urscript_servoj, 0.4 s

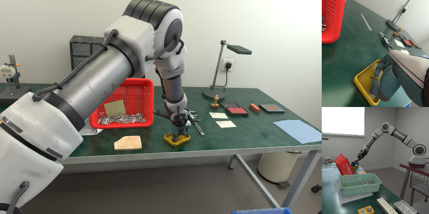R joints 49 54 8 92 39 -4 -47, 812 -582 762, 0 0 -100, 78 -63 0, 1, tips 18 35 106, 20 56 108, 6 44 64, -10 42 58. Camera 53 -286 1319, 86 -23 -45, -21 -97 11
servoj([0.8543, 0.9395, 0.1414, 1.6089, 0.6735, -0.0654, -0.8149])
rq_move(253)
set_thumb([0.018, 0.035, 0.106])
set_index([0.020, 0.056, 0.108])
set_middle([0.006, 0.044, 0.064])
set_ring([-0.010, 0.042, 0.058])

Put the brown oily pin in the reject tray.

servoj([0.8490, 0.9319, 0.1337, 1.6100, 0.6762, -0.0578, -0.8126])
rq_move(243)
set_thumb([0.018, 0.033, 0.106])
set_index([0.019, 0.061, 0.108])
set_middle([0.006, 0.043, 0.073])
set_ring([-0.010, 0.040, 0.065])
